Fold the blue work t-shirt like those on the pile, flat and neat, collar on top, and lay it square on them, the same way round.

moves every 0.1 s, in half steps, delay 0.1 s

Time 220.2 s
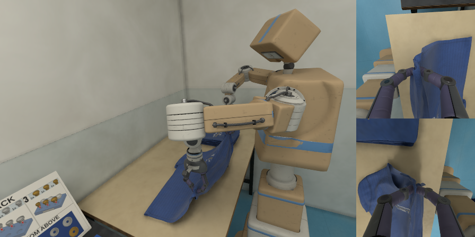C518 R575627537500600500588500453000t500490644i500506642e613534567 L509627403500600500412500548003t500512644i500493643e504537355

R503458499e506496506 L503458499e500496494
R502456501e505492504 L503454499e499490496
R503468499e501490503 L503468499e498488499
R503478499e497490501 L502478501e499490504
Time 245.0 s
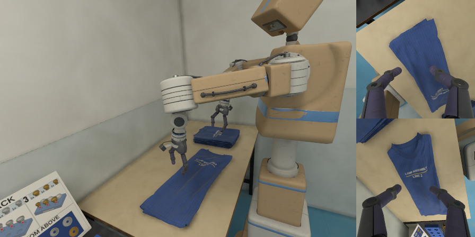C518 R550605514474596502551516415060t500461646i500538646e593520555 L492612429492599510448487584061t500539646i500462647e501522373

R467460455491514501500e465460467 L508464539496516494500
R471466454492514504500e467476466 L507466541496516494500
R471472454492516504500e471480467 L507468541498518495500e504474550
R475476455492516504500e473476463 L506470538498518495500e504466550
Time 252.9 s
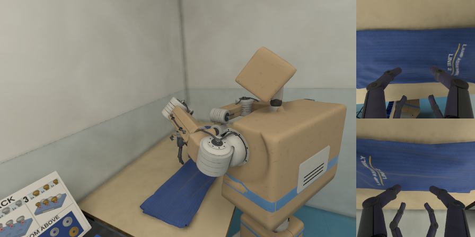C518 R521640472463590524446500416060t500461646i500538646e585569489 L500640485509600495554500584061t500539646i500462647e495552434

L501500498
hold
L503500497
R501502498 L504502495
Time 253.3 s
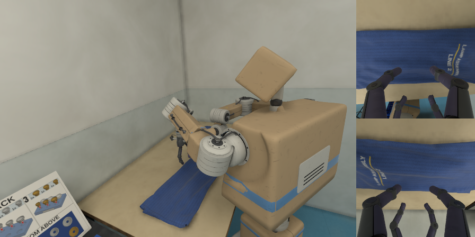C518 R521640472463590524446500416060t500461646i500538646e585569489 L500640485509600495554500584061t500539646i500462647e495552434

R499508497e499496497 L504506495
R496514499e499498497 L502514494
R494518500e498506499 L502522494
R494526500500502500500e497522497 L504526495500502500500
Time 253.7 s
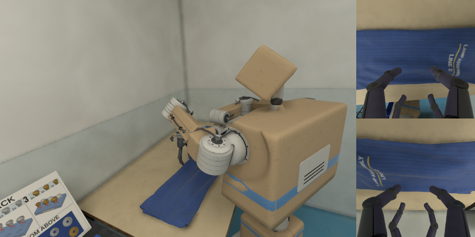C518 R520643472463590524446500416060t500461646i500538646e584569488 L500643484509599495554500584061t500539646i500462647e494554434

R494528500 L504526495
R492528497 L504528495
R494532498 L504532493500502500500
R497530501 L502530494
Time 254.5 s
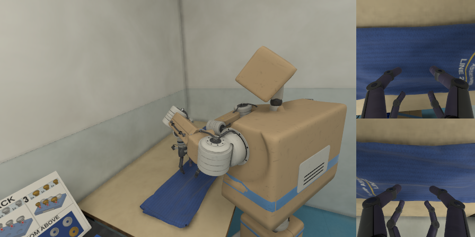C518 R518656472464590525444501417060t500461646i500538646e583577486 L500656484509599494555500583061t500539646i500462647e494562436

R503530499499500502500 L503530497e508538507
R503526499 L501526496
R503522499 L501522496500500500500
R503514499 L503514497
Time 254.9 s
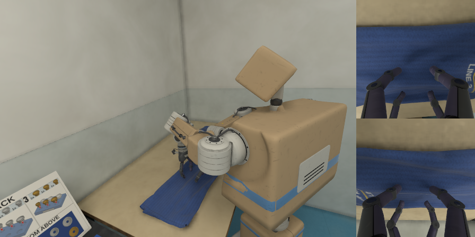C518 R518664472463590524444500417060t500461646i500538646e583583485 L500664484509599494555500583061t500539646i500462647e496569437

R503508499 L503506497
L503502497
hold
hold
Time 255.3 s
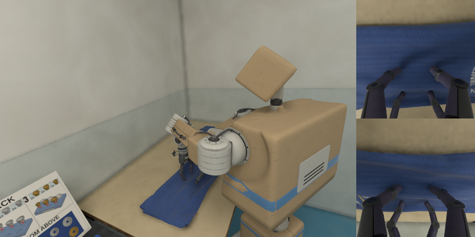C518 R518666472463590524444500417060t500461646i500538646e583583485 L501666484509599494556500583061t500539646i500462647e496570437

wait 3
L503496499
hold
L503496499
hold
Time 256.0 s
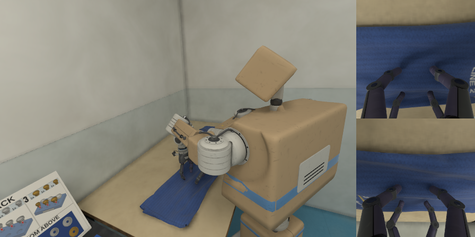C518 R518666472463590524444500417060t500461646i500538646e583583485 L501666484509599494555500583061t500539646i500462647e497571437

hold
R503504499 L502504494
R503510499 L503510492
R503512499 L503512492
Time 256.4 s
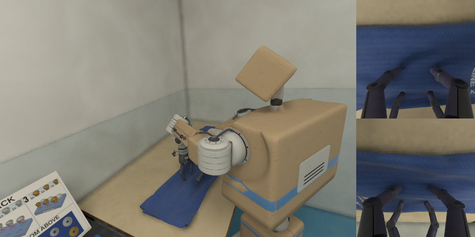C518 R518667472463590524444500417060t500461646i500538646e583584485 L501667484509599494555500583061t500539646i500462647e497571437

R503512499 L502510494
L501504496
hold
hold
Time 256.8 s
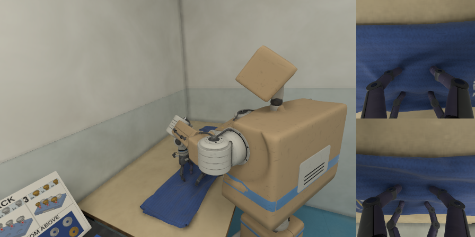C518 R518668472463590524444500417060t500461646i500538646e584585484 L501668484509599494555500583060t500539646i500462646e497572437

Rt500502500i500498500 Lt500498500i500502500
Rt500505500i500495500 Lt500495500i500505500
hold
Rt500505500 Lt500495500
Rt500505500i500495500 Lt500495500i500505500
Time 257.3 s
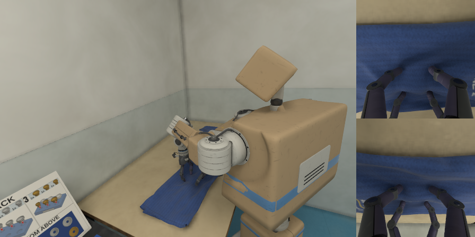C518 R518668472463590524444500417055t500465646i500536646e584585485 L500668483509599494555500583056t500536646i500463646e497572437

Rt500505500 Lt500495500
Rt500505500i500500501 Lt500495500i500500501
Rt500505500i500501500 Lt500495500
Rt500505500 Lt500495500
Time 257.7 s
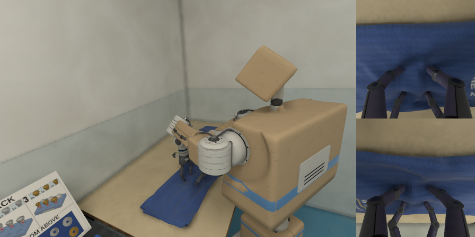C518 R518668472463590524444499417048t500471646i500535647e584585485 L501668484509599494555500583051t500531646i500464647e497572437

Rt500505500 Lt500495500
Rt500505500 L501502496t500495500
Rt500505500 Lt500494500
Rt500505500 Lt500494500
Rt500505500 Lt500494500
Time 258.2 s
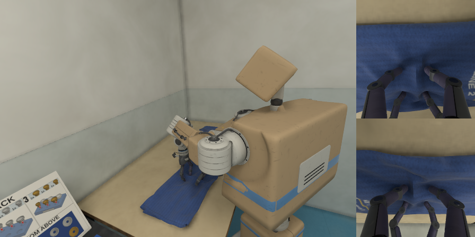C518 R518669472463590524444500417044t500476646i500536646e584585485 L501668484509599494555500583046t500526646i500463647e497572437

Rt500505500 Lt500494500
Rt500505500 Lt500494500i500501500
Rt500505500 Lt500493500
Rt500505500 Lt500493499
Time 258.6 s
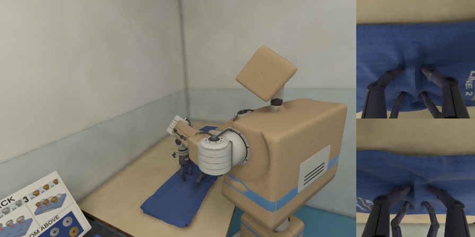C518 R518669472463590524444500417039t500481646i500536646e584585485 L501668484509599494556500583041t500521647i500463647e497572437

Rt500506500 Lt500493499
Rt500506500 Lt500493499
Rt500506500
Rt500506500 Lt500495500
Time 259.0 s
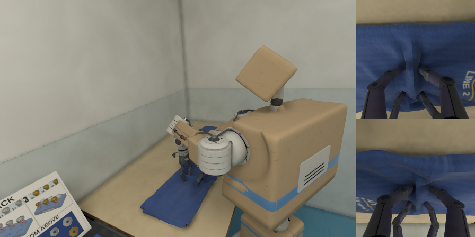C518 R518668472463590524444500417033t500487646i500536646e584585485 L501668484509599494555500583034t500514646i500463647e497572437

Rt500506499 Lt500495500
Rt500506499 Lt500495500
Rt500506499 Lt500494500
Rt500505500 Lt500494499
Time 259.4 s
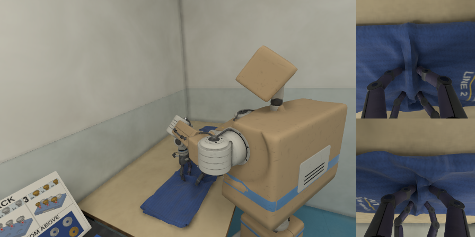C518 R518669472463590524444500417026t500494646i500536646e584585485 L501668484509599494555500583029t500509647i500463647e497572437

Rt500505500 Lt500494499
Rt500506497i500489499 Lt500497499i500503500
Rt500514492i500474495 Lt500489495i500518497
Rt500520487i500462488 Lt500482489i500531491
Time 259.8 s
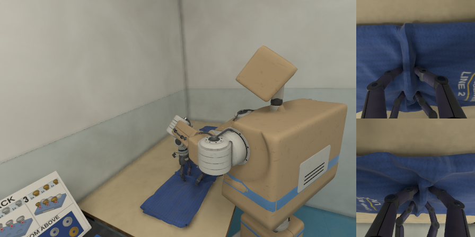C518 R518669472463590524444499417016t500500645i500533646e584585485 L501668484509599494555500583024t500504646i500463647e497572437

R503500499t500518489i500467488 Lt500478486i500537487
Ri500472489 Lt500482490i500529489
hold
hold
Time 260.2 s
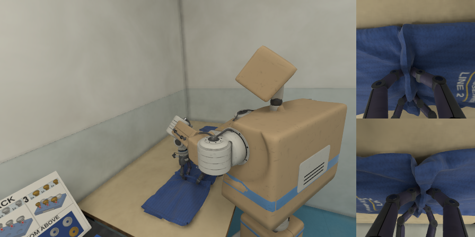C518 R518669472463590524444500417001t500506642i500523645e584585484 L500669484509599494556500583002t500495642i500477644e497573437

Ri500472488 Li500528489
Li500529488
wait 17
R503494499 L501496496
R503490499 L501492496
R503486499 L501484496
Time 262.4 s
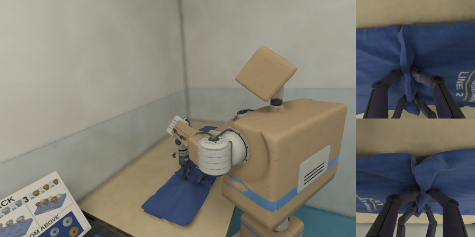C518 R518668472463590524444500417001t500506642i500523645e584585485 L500668484509599494555500583002t500495643i500476645e497572437

R503480499 L503478497
R503474499 L503472497
R501468498 L501468496
R503462499 L501464496
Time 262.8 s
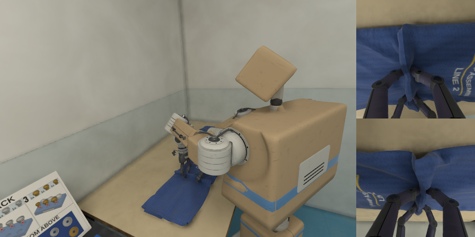C518 R518664472463590524444500417001t500506642i500523645e583583485 L501664484509599495555500583002t500494643i500476645e495569437

R503458499 L503458497
R502456501 L503456497
R503456499 L502456494
R503456499e497460503 L501454496
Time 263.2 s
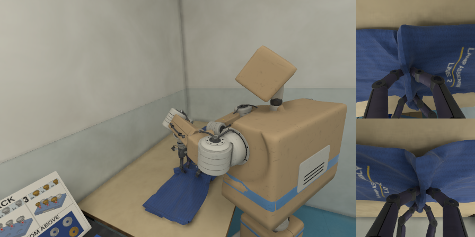C518 R518655472463590524445500417001t500506642i500523645e583578486 L500655484509599495555500583002t500494643i500476645e494563436

R503458499e494450498 L503456497
R503462499e496454494 L503462497
R503466499e499458497 L503466497e508490501
R503472499 L503472497e506490500
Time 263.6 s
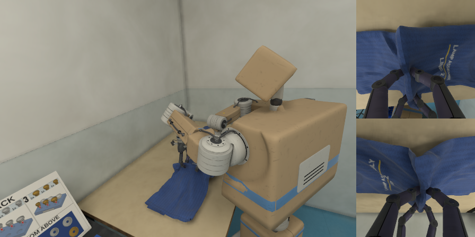C518 R518646472463590525444500417001t500506642i500523645e582566486 L500646484509599495555500583002t500494643i500476645e493557435

R503478499 L501478496
R501482498 L501482498
R503488499e499484497 L503488497
R503492499
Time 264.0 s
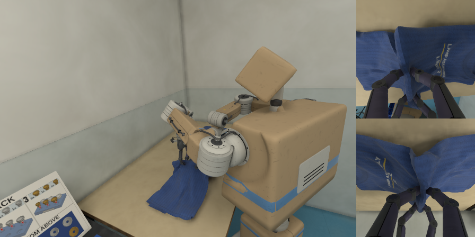C518 R518643472463590524444500417001t500506642i500523645e582564486 L500643484509599495555500583002t500494643i500476645e493555434

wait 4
R504498499
hold
hold
hold
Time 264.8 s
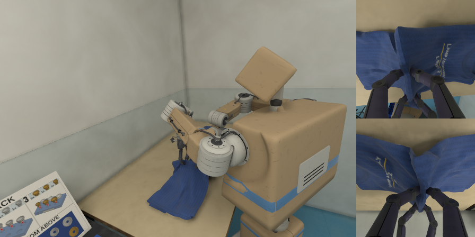C518 R518643472463590524444500417001t500506642i500523645e582562486 L500643483509599494555500583002t500494643i500476645e493554434

R503494499 L503494497
R503486499e503500503 L503486497e508492503
R503474499e502494505 L501476496e508480503
R503466499e503484503 L503466497e508472503
R503458499e503476503 L503456497e509466503
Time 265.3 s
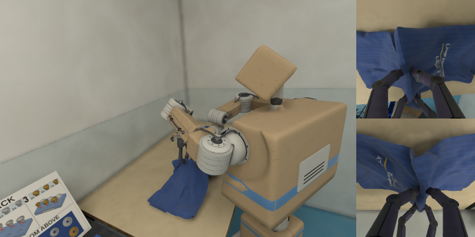C518 R518640472463590524445500417001t500506642i500523645e583562486 L500640483509599494555500583002t500494643i500476645e493551434

R503450499e503470503 L503448497e510458501
R504448499e504468501 L503448499e510458501
R503458499e502472501 L501458496e508466503
R503462499e502472501 L501462496e507468504
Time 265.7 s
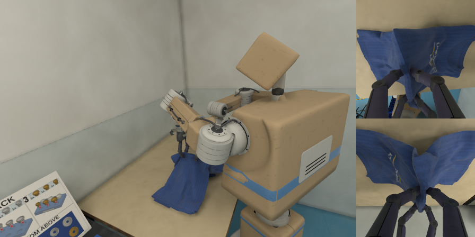C518 R518629472463590524445500417001t500506642i500523645e583553486 L500629484509599495556500583002t500494643i500476645e494540433

R503456499e502466501 L503456497e508462503
R503456499e502466501 L503456497e508462503
R503458499e502468501 L503458497e508466503
R503462499e502470501 L503462497e507470504
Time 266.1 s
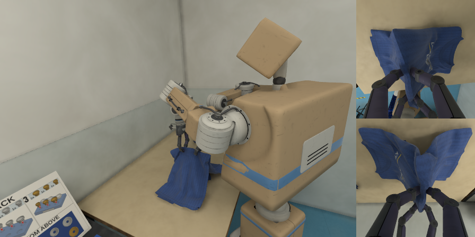C518 R518621472463590524444500417001t500506642i500523645e583548486 L500621483509599494555500583002t500494643i500476645e495533433

R504460499e502468501 L501460496e507466504
R504454499e502464501 L501454496e508460503
R503454499e502466501 L503456497e508462503
R503458497e500466500 L503458497e508464503
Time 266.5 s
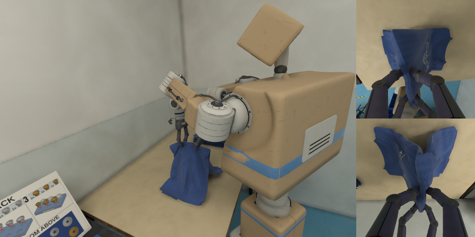C518 R518613472463590524444500417001t500506642i500523645e584540486 L500613484509599494555500583002t500494643i500476645e495524433

R503462497e500470500 L503462497e507468504
R503458499e502468501 L503458497e507466504
R503454499e502464501 L501454496e505462504
R504456499e502464501 L501454496e506460502
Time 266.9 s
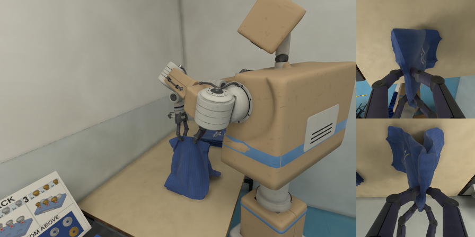C518 R518603472463590524445500417001t500506642i500523645e584530486 L500603484509599494555500583002t500494643i500476645e495513433

R503460499e502470501 L503458497e508466503
R503464499e502474501 L503464497e507472504
R503468499e502476501 L503468497e506472506
R503476499e502482501 L503476497e505476504
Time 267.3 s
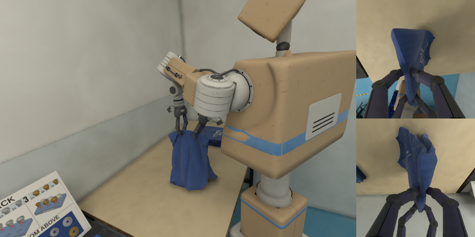C518 R518595472463590524444500417001t500506642i500523645e584524486 L500595484509599494555500583002t500494643i500476645e495505433

R505486498e502494501 L503486497
hold
hold
R503496499
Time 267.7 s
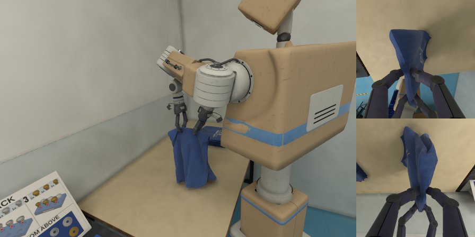C518 R518593472463590524444500417001t500506642i500523645e584523486 L500593484509599494555500583002t500494643i500476645e495503433

hold
hold
hold
hold
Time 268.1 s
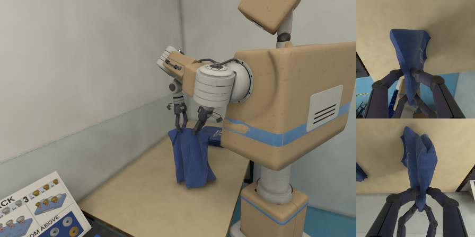C518 R518593472463590524444500417001t500506642i500523645e584523486 L500593484509599494555500583002t500494643i500476645e495503433

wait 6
R503494499 L503494497
R503490497e499486502 L503492497
R503486497e497478501 L503488497
R503482499501500498500e499478497 L501484496
R503478499e499474497 L501478496
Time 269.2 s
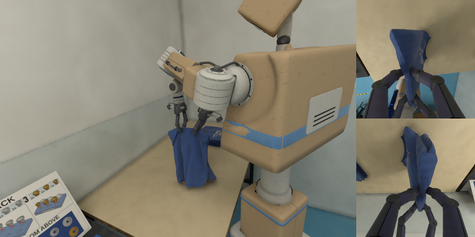C518 R518592472463590525444500417001t500506642i500523645e584521486 L500592484509599495556500583002t500494643i500476645e496503433

R504478499503498499500e503476499 L503478499503498499500
R506478502503496499500e505480504 L503476499503496499500
R506472502e503476503 L501470498
R505468504502496501500e507460504 L499468502503496499500
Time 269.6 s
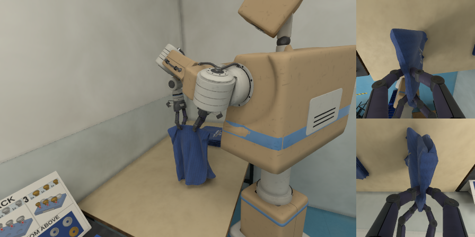C518 R518588473464590525446502416001t500506642i500523645e584516485 L500588484510599496554498584002t500494643i500476645e495500432

R506470506503492499500e508458503 L500474500503494499500
R506470508503492499500e509460503 L499470502503490499500
R505470510503490499500e511462504 L499470504503488499500
R507472515503486497500e516462508 L497472503503486499500
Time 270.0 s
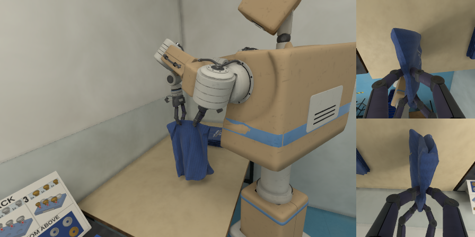C518 R519581474464590525449503414001t500506642i500523645e585507486 L500581485511599498550496586002t500494643i500476645e494496431

R508472520503482497500e520464511 L496472505503484497500
R507472523503478497500e524472517 L497472508505480498500i500529488
R505474527503476497500 L497476509504476499500
R509476530503474497500 L497478509504474499500
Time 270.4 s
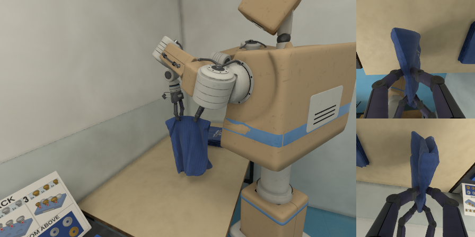C518 R519576478463590522461507408001t500506642i500523645e589499488 L498576487512599502539493592001t500494643i500476645e493494429

R510478533503474497500 L499478510505472498500
R508480532505474498500 L500480506504472499500
R508482532505474498500 L502482507504474499500
R510484531505474498500 L504484508506474500500
